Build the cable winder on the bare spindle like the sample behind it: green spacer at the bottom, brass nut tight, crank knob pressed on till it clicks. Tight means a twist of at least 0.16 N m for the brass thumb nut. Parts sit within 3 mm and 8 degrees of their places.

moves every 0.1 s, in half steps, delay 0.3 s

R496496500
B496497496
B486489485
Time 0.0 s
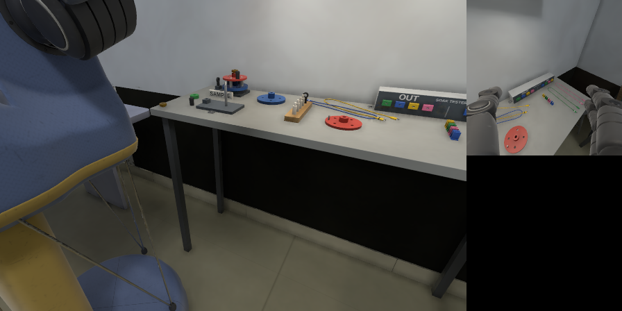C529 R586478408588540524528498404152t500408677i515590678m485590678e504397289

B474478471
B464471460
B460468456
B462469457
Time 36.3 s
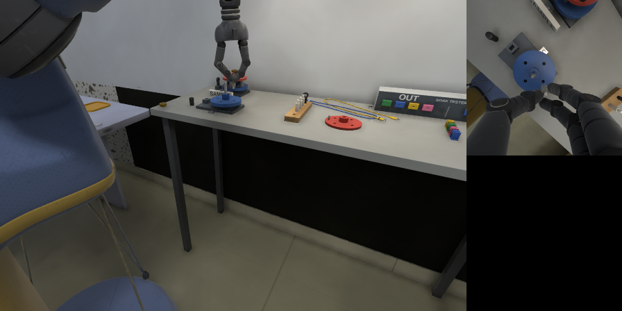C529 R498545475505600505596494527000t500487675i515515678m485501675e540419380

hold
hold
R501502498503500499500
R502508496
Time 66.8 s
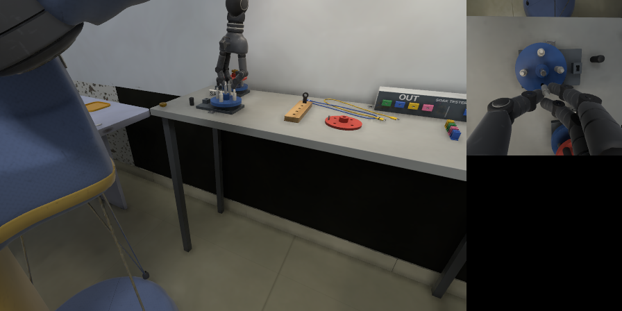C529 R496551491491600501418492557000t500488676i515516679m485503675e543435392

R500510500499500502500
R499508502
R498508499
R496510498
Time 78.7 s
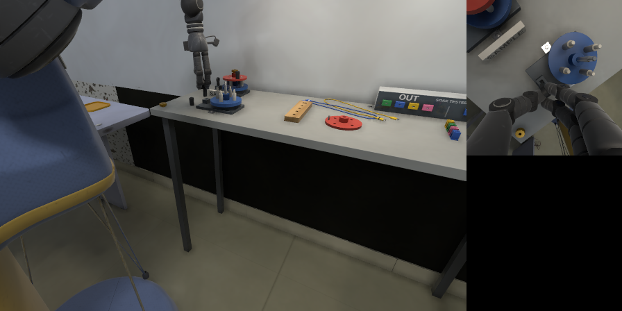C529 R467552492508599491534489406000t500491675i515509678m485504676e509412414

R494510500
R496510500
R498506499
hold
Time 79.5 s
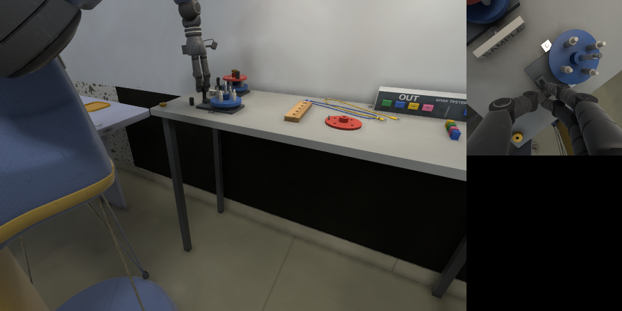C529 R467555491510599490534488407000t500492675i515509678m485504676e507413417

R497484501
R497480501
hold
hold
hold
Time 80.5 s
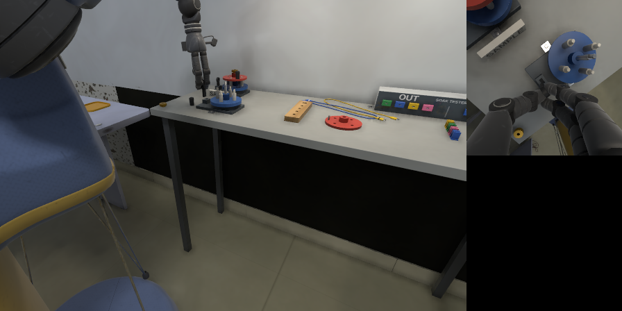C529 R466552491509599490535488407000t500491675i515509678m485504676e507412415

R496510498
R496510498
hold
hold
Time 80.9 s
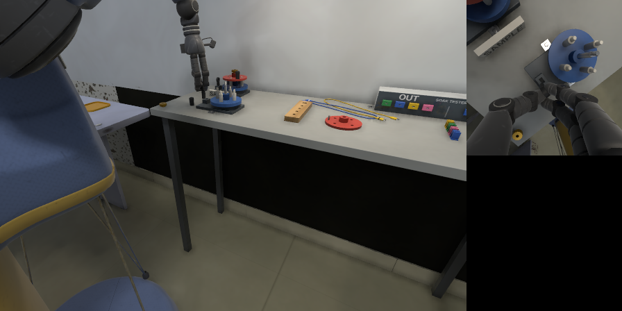C529 R466554491511599489534486407000t500491675i515509678m485504676e505412417

R497496501
R497490501
R497484501
R496480498
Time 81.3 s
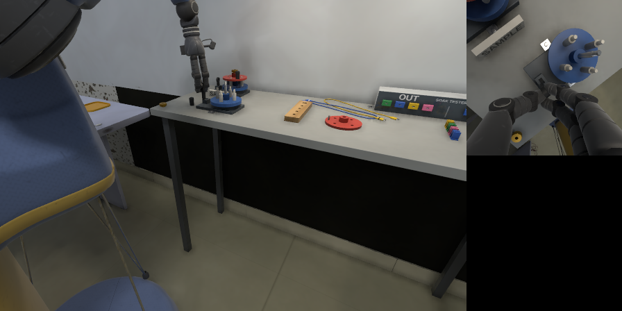C529 R466554491512599489534486407000t500492675i515509678m485504676e505412418

R496486498
hold
hold
hold
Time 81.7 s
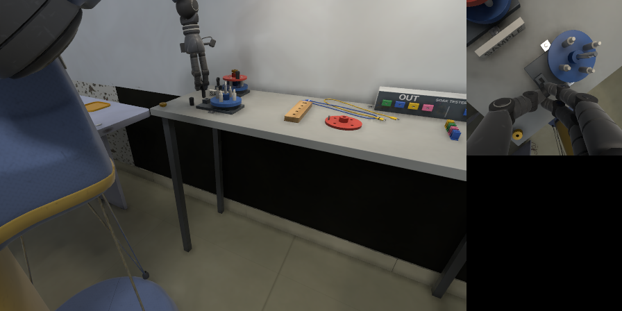C529 R466552491511599489534486407000t500491675i515509678m485504676e504411417

hold
R504498502502500501500
R509500504506498502500
R511502505506498502500
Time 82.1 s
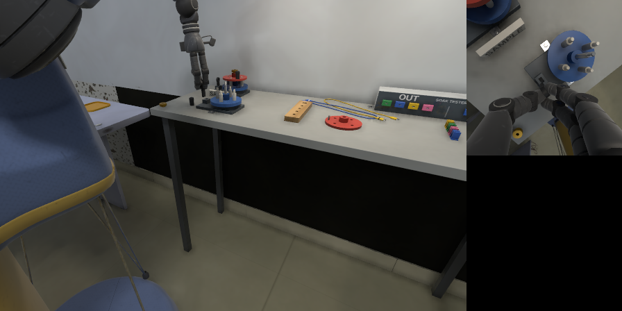C529 R466552491511599489534486407000t500491675i515509678m485504676e504411416

R507504503506498502500
R501506503
R497508501
R497510501
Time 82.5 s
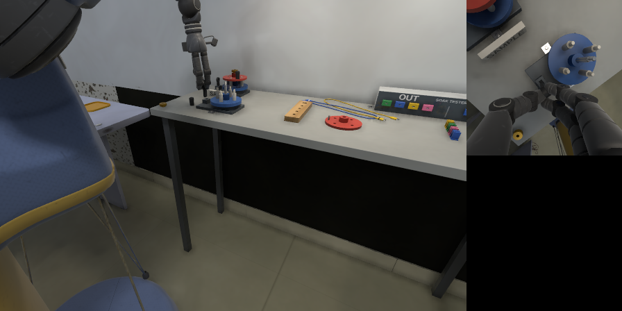C529 R468552492510599492535489407000t500491675i515509678m485504676e508412414

R498510499
hold
hold
hold
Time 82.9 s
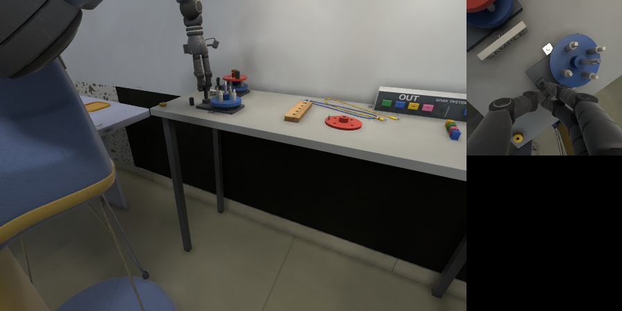C529 R468554492510599493536490407000t500491675i515509678m485504676e509413415

R496504500
R496510500
R498512499
R498510499
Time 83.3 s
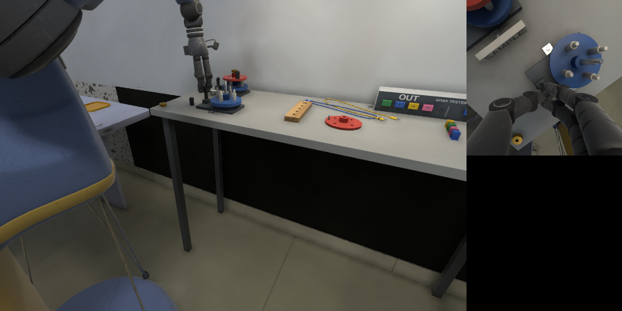C529 R468555492510599493536490407000t500491675i515509678m485504676e509413415

hold
hold
hold
Rt500503499i500497499m500498500
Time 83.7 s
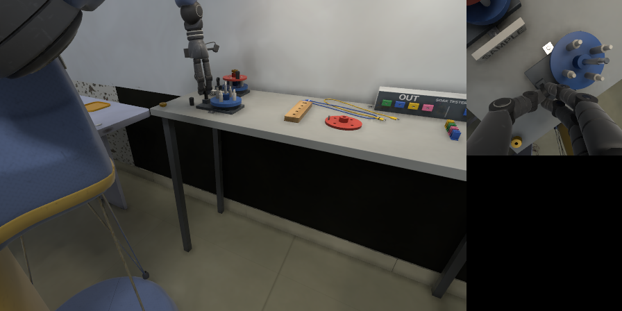C529 R468558492509599493536490407000t500491675i515509678m485504676e509415416

Rt500501500i500499500m500499500
Rt500498500i500501500m500502500
Rt500497500i500503500m500503500
Rt500496500i500504500m500505500
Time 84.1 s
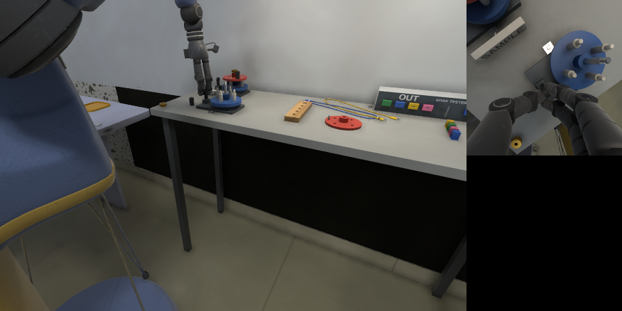C529 R468558492510599493536490407000t500491675i515509678m485504676e509415416

Rt500492500i500508499m500510500
Rt500492501i500507500m500510501
Rm500509501
Rm500506502
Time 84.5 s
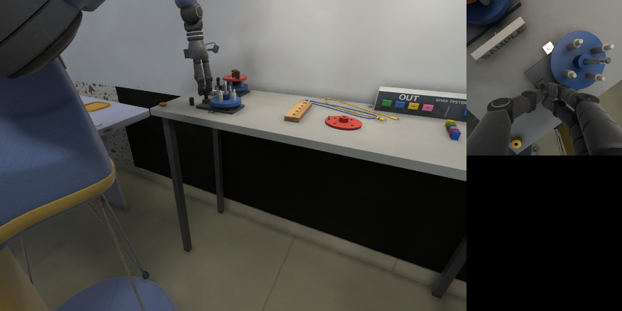C529 R468558492510599493536490407000t500488675i515512678m485507676e509415416

hold
Rt500499500
hold
hold
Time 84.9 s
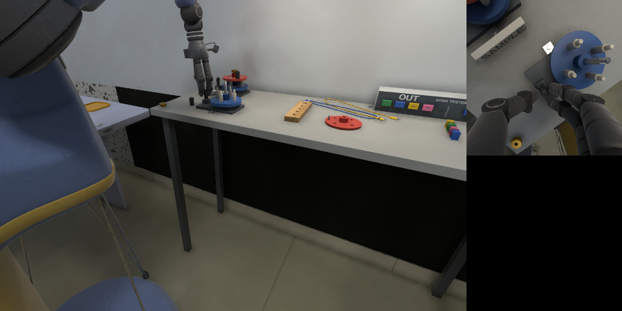C529 R468558492510599493536490407016t500480676i515519678m485519678e509415416

R497474501t500492500i500508500m500508500
R497446501e491468481
R501418498500502500500e487454469
R504410495500504500500e490454461
R524424489500508500500
R548448479500516500500
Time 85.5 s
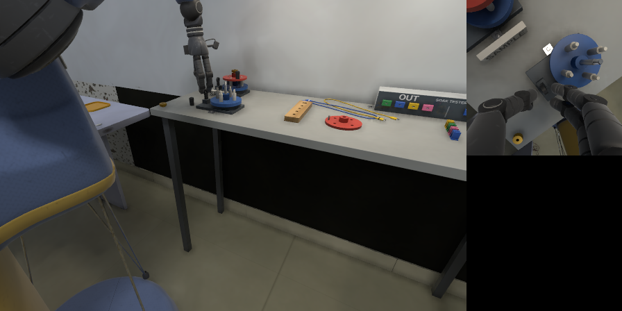C529 R468553492510599493536490407027t500475676i515524678m485524678e508412414

R575476466502524501500
R591496458502530501500
R600506453502532501500e567514439
R601506451502534501500e561514437
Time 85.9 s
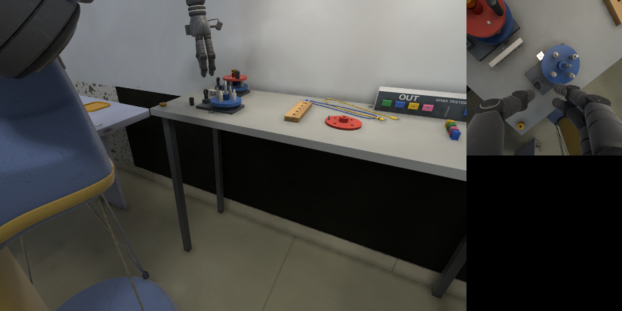C529 R473538489509599494530491405032t500472676i515526678m485526678e510404404

R601504451503534499500e560516434
R598506452503534499500e558520433
R600506453503532499500e556522435
R601506451502532501500e554524434
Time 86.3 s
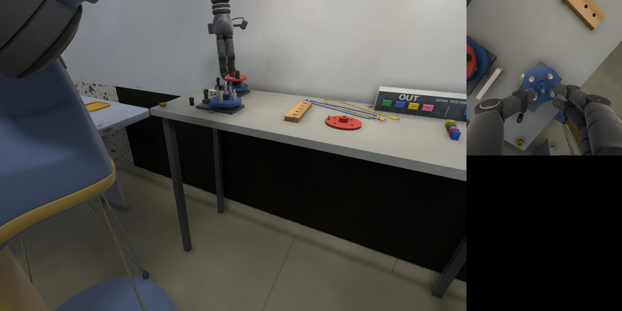C529 R494538480506600494508493401032t500472676i515526678m485526678e524406390

R603506452502534501500e550524434
R602506454503534499500e558542433
R602506454503534499500e566558432
R603508452503534499500
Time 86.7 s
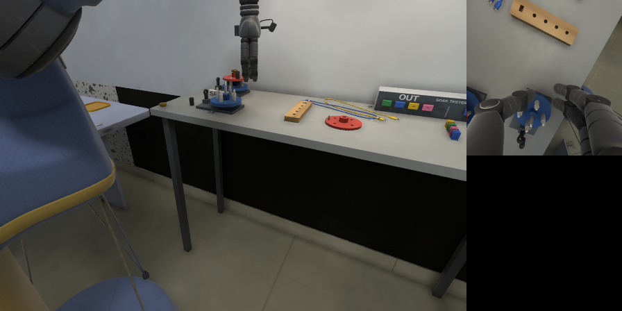C529 R516539470504600495484495401032t500472676i515526678m485526678e536410375

R603506452503534499500
R599506451501532498500
R598506452501532498500e527526446
R600506453503534499500e524526447
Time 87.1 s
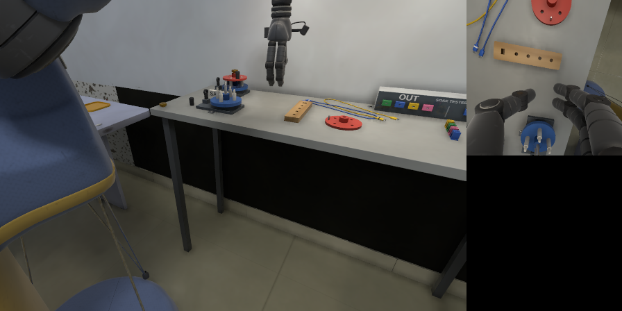C529 R538541460502600496460497408032t500472676i515526678m485526678e548419360

R603504452503534499500e524526449
R603506452503534499500e522528453
R600508453503532499500e520530458
R592510456503530499500e519532465
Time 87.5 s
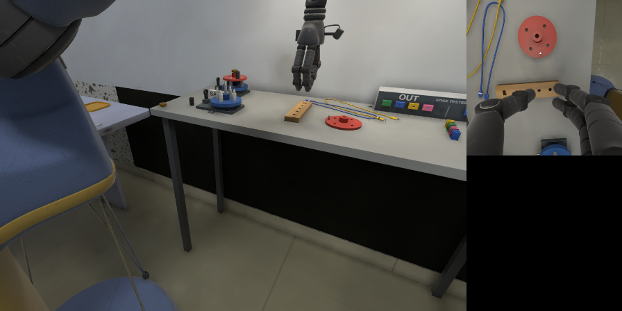C529 R563543449501600498436499423032t500472676i515526678m485526678e555425344

R565526469503522499500e517532479
R533540484501512498500
R509532495
hold
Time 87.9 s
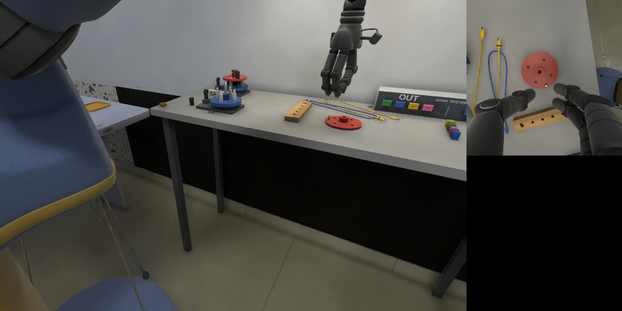C529 R582545440500600500422499437032t500472676i515526678m485526678e558429337

hold
hold
hold
hold
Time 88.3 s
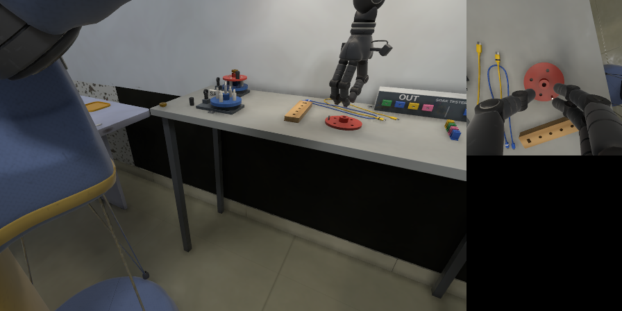C529 R586551439500600500419500442032t500472676i515526678m485526678e559433336

R500518500e514532502
R500540500e524554499
R501554498e524556499
R500550500
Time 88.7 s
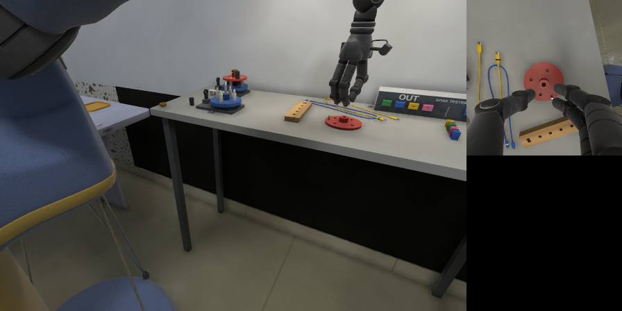C529 R586551438500600500419500441032t500472676i515526678m485526678e560435336

R497538501
R496526500
R498512499
R498502499
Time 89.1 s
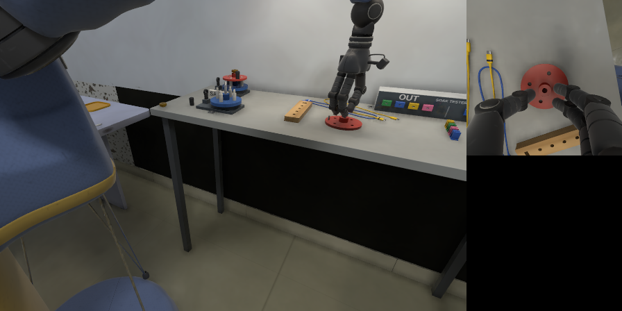C529 R587561438500600500419500441032t500472676i515526678m485526678e563442336

hold
hold
hold
hold
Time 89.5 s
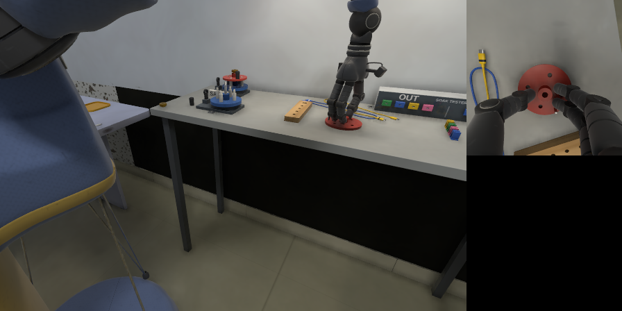C529 R587565438500600500419500441032t500472676i515526678m485526678e564444337

R497496501
hold
R496496500
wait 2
Rt500503500i500496500m500495500
Rt500504500i500495500
Rm500495500
Rt500504500i500495500m500494500
Rt500504500i500495500m500495500
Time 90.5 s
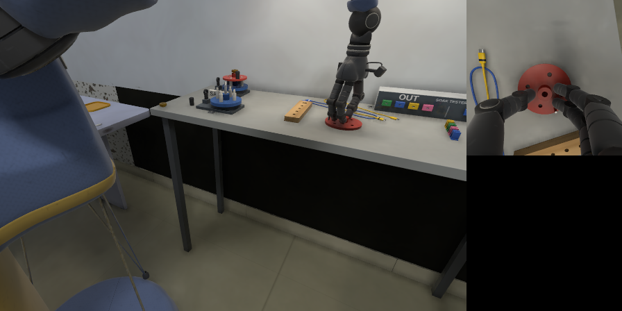C529 R587565439500600500419500441029t500473676i515525678m485525678e564444337

Rt500504500i500495500m500494500
Rt500499500i500501500m500494500
Ri500501500m500494500
Rt500503499i500496499m500497499
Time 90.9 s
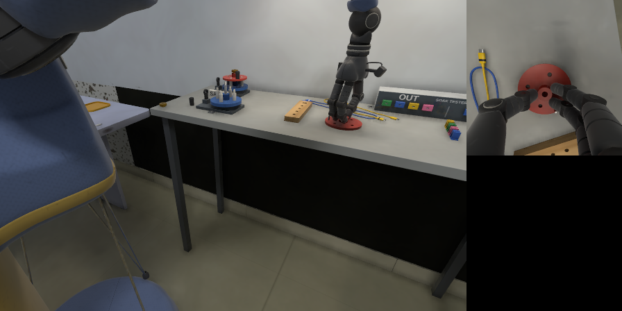C529 R587565439500600500419500441020t500477676i515520678m485518678e564444337

Rt500512496i500490497m500494497
Rt500514496i500490497m500494497
Rt500511496i500492497
Rt500512496i500491497m500493497
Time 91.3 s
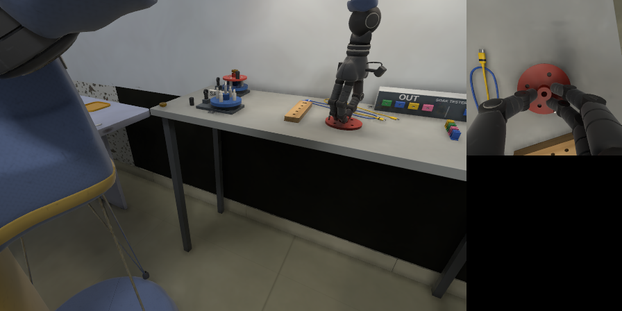C529 R587565439500600500419500441019t500476677i515520678m485515679e564444337

Rt500513495i500489496m500491496
Rt500514495
R497490501i500488496m500490496
R497462501t500515495
